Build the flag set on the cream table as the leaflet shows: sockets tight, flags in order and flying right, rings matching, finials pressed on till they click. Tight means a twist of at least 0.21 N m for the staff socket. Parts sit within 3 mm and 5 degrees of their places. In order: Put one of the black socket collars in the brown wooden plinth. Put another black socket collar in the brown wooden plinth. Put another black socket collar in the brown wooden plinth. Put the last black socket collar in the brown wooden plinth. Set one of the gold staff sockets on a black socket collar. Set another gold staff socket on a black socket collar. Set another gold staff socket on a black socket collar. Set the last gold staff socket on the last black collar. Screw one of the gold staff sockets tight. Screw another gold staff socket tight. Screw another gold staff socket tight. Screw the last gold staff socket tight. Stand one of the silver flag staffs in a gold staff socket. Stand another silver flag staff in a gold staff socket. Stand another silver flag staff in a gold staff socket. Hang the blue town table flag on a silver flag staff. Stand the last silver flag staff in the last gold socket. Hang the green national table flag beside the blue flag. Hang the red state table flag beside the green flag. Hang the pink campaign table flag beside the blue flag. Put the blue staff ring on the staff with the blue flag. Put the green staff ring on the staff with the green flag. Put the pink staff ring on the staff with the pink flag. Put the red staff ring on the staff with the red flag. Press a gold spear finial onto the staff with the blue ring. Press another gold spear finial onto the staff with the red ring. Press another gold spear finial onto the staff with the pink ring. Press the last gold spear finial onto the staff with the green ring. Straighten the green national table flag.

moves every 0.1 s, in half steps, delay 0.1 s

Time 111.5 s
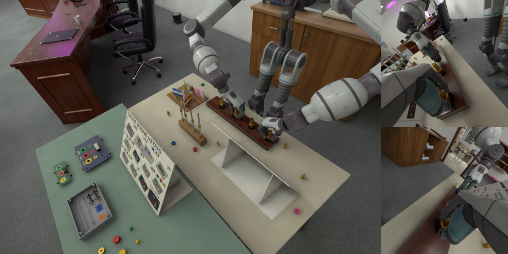C547 R538740491500600501566501425019t521536653i534576654m509575654e487664614 L576741441499600500560500420018t522462653i534424655m509424654e681626429

R501502499499578501500 L501498501499574499500t499488497
R503502500497582503500t502512497 L501500501499578499500e429516490
R503500500497586503500 L500500503499584496500
R503500500500592503500 L500500503497590494500
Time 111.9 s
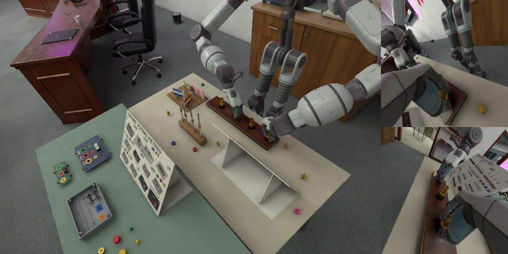C547 R538740491501600501515500401019t521536653i533576654m509575654e498678625 L576741441498600500509501400018t521463653i534424655m509424654e669631427

R503500497500598503500 L500500503497594497500e421510495
R503500497499600504500 L501500501497596497500
R504500499500600506500 L501500501497596497500
R503500497501600504500 L501500501496596496500e439500499
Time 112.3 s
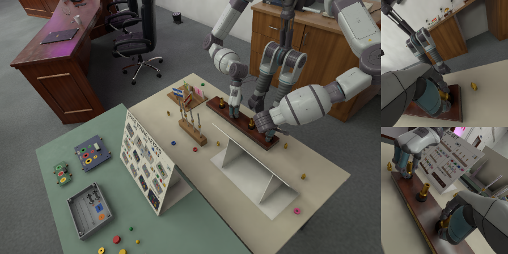C547 R538740492502600500448501415019t521536653i533576654m509575654e518697625 L575741441498600501445500416018t521463653i533424654m509425654e653633426

R503500497501598504500e598546422 L501500501494594497500
R504498499501582504500e572526425 L501500501496578499500
R504498499503562506500 L501500501497558497500
R504498499503534503500 L501500501497534497500
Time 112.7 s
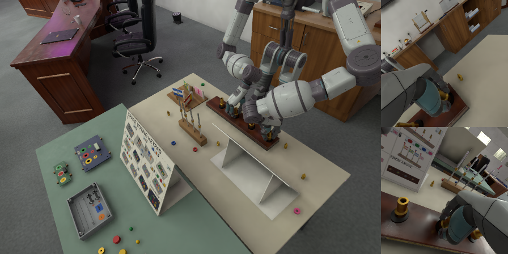C547 R538741492501600499406501466019t520536653i533576654m509576655e539707612 L575741441499600501406499466018t521463653i533424655m509425654e644632425

R503498497504512501500
Rt503511497m500493497
R501498499501500501500
hold
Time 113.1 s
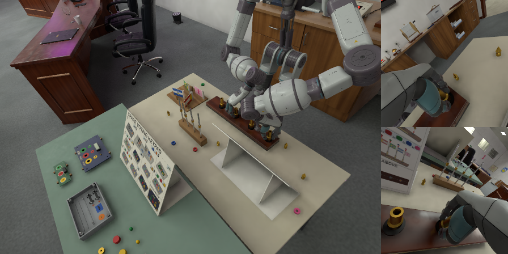C547 R538741492500600500402500481019t520537653i533576654m509576655e544708608 L575741441500600501402500481018t521463653i534424655m509425654e642632425

Rt503509498i500498499m500495498 Lt499490498i500504499m500502499
R501498499503496500500t501503500i500499500m500498500 L501500501499496501500t500497500i500501500m500501500
R500498497503490500500t499500500i500501500m500501500 L500500500499492501500t500501500i500499500m500499500
R500500497500478500500t499499500 L500500500499482499500
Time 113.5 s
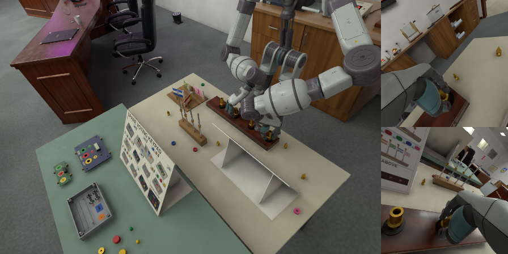C547 R538741492500600500402500481020t521536653i534577654m509576655e544708608 L575741441500600500402500480019t521463654i534424655m509424654e642632425

R501500499500468500500i500501500m500501500e461488526 L500500500499472499500i499499500m500499500
R500500500501452499500t500499500i500501500m500501500 L500500500500456500500t500501500m500499500
R499500501501438499500t500497500i500503500m500503500 L501500499501442501500t500503500i500497500m500497500
R499502501501420499500t501493500i500507500m500509499e412458559 L501500499501428501500t500506499i500493499m500493500e534500500
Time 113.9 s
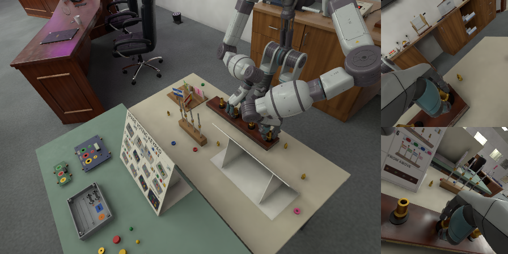C547 R538740491499600500409500459023t520534653i533578654m509578655e536706613 L575741441500600500408500460022t521465654i534422655m509423655e644633426

R499502501500408497500t501492499i500508500m500509499 L501500499500418500500t500507499i500490499m500490500
R497500503500402497500t501496500i500506501e390428555 L500500497500412500500t501504500i500493500
R499502504499402496500t501500500m500502500 L501502499501412501500
R497498500499402496500i500502500 L500500497503412503500e571490502
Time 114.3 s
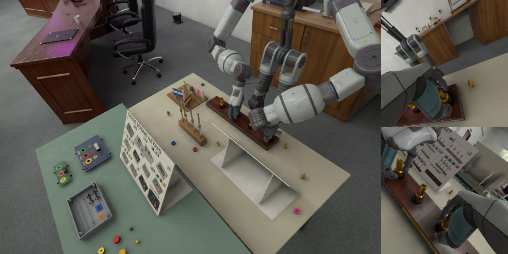C547 R538741491498600501451500413039t521527653i533586654m509587654e516695623 L575741441501600499445500417038t521472653i534412654m509413655e652633426

R499500501500404494500t500501500 L503500497503412503500
R496500501501410496500 L503498497500418503500
R496498501501418496500 L501500499500424503500
R497498500501422496500 L501500499501428504500e565480508
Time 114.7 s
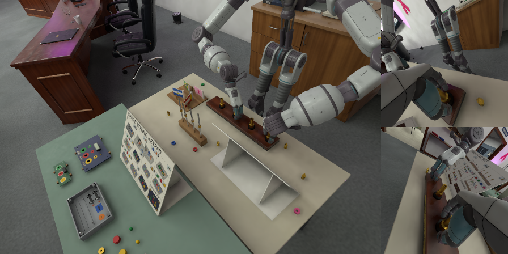C547 R538741492498600500518501402039t521528653i533588654m509588654e496677624 L575741441502600499505499400039t522472653i534412655m509412655e666631427

R497500500503424494500 L503500500501430504500
R497498497503424494500 L501498499500432503500
R499498499501422496500 L503500500501430501500
R499498499503418497500 L501500499500428503500
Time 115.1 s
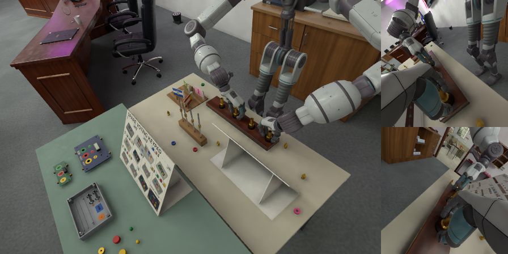C547 R538741492499600500568501427039t521528653i533588654m509588654e487662614 L575741441502600500554499416039t522472653i534412655m509412655e679627428

R501498499503424497500 L501498499499434504500e544468506
R501498499503438497500 L501500501500444503500
R500500500503448500500 L501500501500452503500
R499500499503450500500 L501500504500456503500
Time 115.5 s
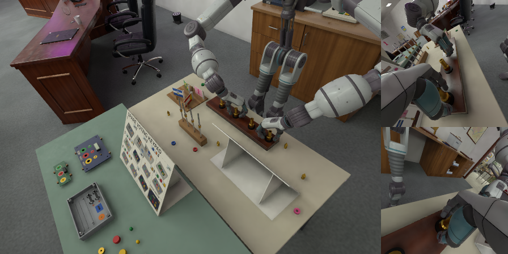C547 R538740492500600499596500471039t521528653i533588654m509588654e487660601 L575741441501600500587499450039t522472653i534412655m509412655e687622430

R501500499503452500500t500503500i500497500m500497500e509488442 L501498501499458501500t500495500i500504500m500504500
R501500499503454500500t500505500i500496500m500495500 L500498503499462501500t500493500i500505500m500505500
R500498500503458500500i500496500 L500500503500464503500i500505500m500505500e521506510
R500498500503458500500t500504500i500496500m500495500 L500500503500464503500t500495500i500505500m500505500
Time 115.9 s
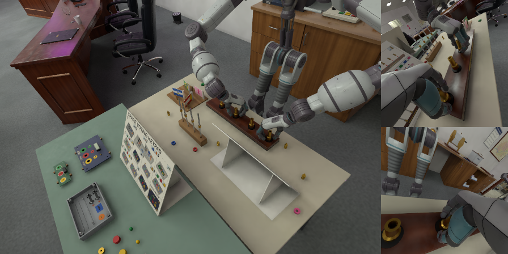C547 R538741491500600499600500505034t521530653i533585654m509585654e489658590 L576741441501600500598499479032t522468654i534415655m509415655e691619430

R500500500501458501500t500503500i500496500m500495500 L501500501500464500500t499500500i500505500m500505500
R501500499501456501500t500503500i500496500m500495500 L500500500500460500500t500501500i500505500m500505500
R499498499501452501500t500504500i500495500m500495500e515482447 L500500500500456500500i500505500m500505500
R500498500501450501500t500504500i500495500m500498500 L500500500500454500500i500505500m500505500
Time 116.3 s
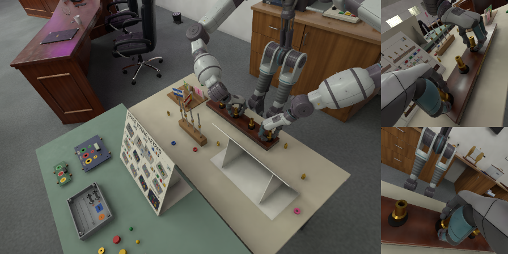C547 R538741492500600499594500535025t522535653i533580654m509579654e492656581 L576741441501600501600499506024t521466654i534421655m509422655e695622433

R500500500501448501500t500501500i500495500m500500499 L500500500499454501500t500498500i500501500m500501500
R500500500501448501500t500503499i500499499m500497498 L500502500497452500500t500494499i500501499m500502498
R499500499501450501500t500507498i499499499m500495498e516480452 L501500501499454499500t501490498i499503499m500503498
Rt501511497i499497498m499493498 L500500500500472500500t501488497i499506498m500506497
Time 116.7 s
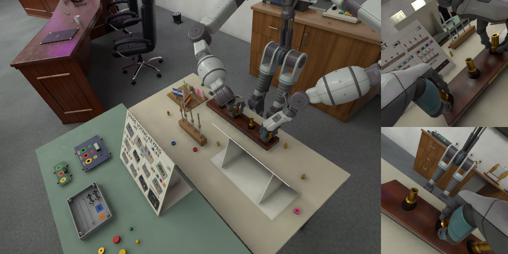C547 R538741492501600499574500567021t522536653i534577655m509579654e495653572 L575741441500600501592500539021t521465654i534424655m509423655e697627435

R499498499501498501500 L500500500499498501500
R500500500501526501500t500509498i499495499 L500498500497526500500m500506498
R501498501500546500500 L500498500499546499500t501492498m500504499
R501498501500552500500 L500498500500548500500
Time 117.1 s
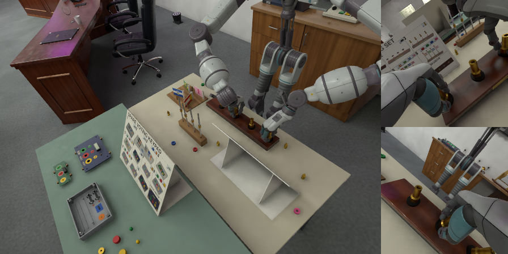C547 R538741491500600500571500571018t522538653i533577654m508577654e496652570 L576741441500600500590500543018t522463653i534424654m509425654e697628435

R499500501500548500500t500507498i500496499 L500498500500544500500t501490498m500505499
R500500500499542499500t500509498e484510540 L500498500500542500500t501489497i499506498m500505498
R500500500499540499500t500508498 L500498500501540499500t501488497
R500498500499540499500t501509498 L500498500501538499500
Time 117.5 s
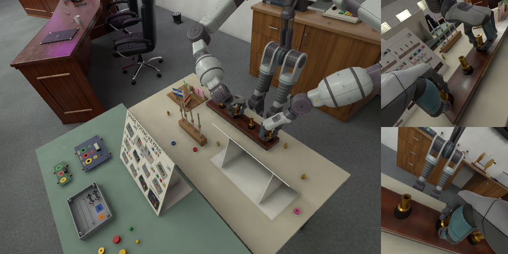C547 R538741491500600500591500542018t521538653i534577654m508577654e493655578 L576741441500600499599500511018t522463653i534425654m509425655e696624433

R500500500499540499500t500506498i499498499m500496498 L500498500501538501500t500489497
R501500501499540499500 L500498500501538501500
R500500500499538499500m500496499e488506541 L499498499500536500500
R500500500499538499500t500506499 L500498500501536499500
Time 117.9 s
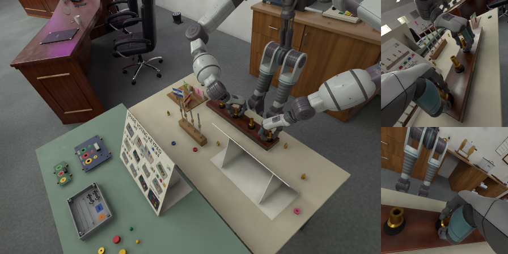C547 R538741491500600500599500514019t521538653i534577654m508577654e490657587 L576741441500600500599500483018t522463653i534424654m509425654e693621431

R500498500499538499500 L500498500501538499500
R503500500497546500500 L500500500501544499500
R501500499499554501500 L500498500500552500500e472512492
R500500500499560499500 L500498500500558500500
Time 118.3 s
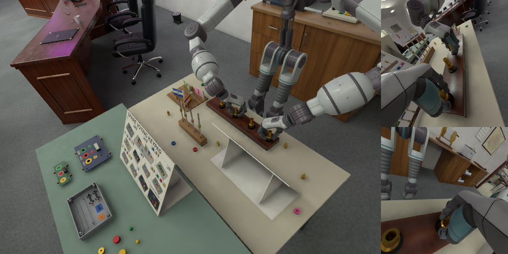C547 R538741491500600500599500484019t521537653i533577654m508577654e488659596 L576741441500600500590500456018t522463653i534424654m509425654e689622430

R500500500499566499500t500508498i500497499e488504564 L499498499500564497500
R500500500497572500500t500509497i499496499m500496498e498518571 L499498501500570497500
R500500500497576500500t500510497m500495498e515540576 L500498500500574497500
R501502501497578500500i499495499 L500498500500576497500
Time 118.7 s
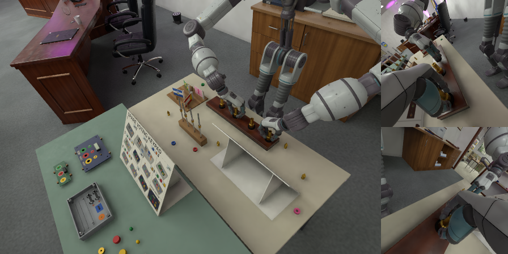C547 R538740491500600501580501440019t522538653i534577654m508576654e486661609 L576741441499600500560500420018t522463653i534424654m509425654e681626428

R501500499499578501500m500496499 L499498501500576497500
R501500499499578501500e540562553 L499500501500576497500
R501500499496580501500 L500500500497578497500
R500500500497584503500 L500498503497580497500e426510493
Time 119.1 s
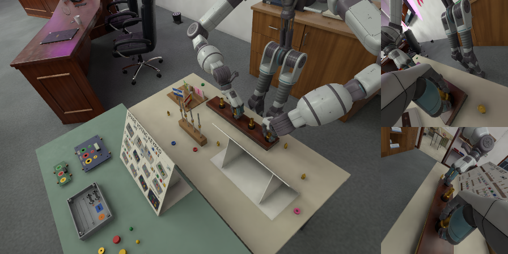C547 R538740491501600501535501406018t521537653i534576654m509575654e492671621 L575741441499600501510501400018t522463653i534424654m509425654e669631427

R501500499499590504500 L499498501497586497500
R501500499500598503500 L500500500499594496500
R501500499500600503500 L500500500496596496500e426504498
R501500499499600504500t502512497i499497499 L499500501496596496500
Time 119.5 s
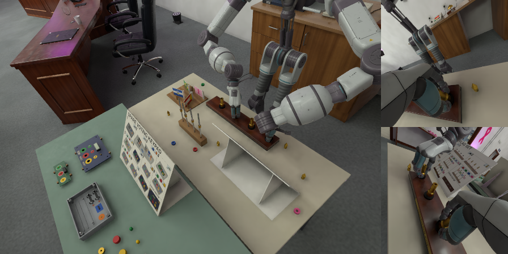C547 R538740492502600500471501404018t520537653i534576654m509575654e510690626 L576741441498600501449500414018t522463653i534425654m509425654e654633426

R501498499500600506500e612568442 L499498501497596497500
R501498499501598504500e599552426 L501500501497592497500
R503498497504582504500e571530427 L500498500496578499500
R503498497504558504500 L499498501496558499500
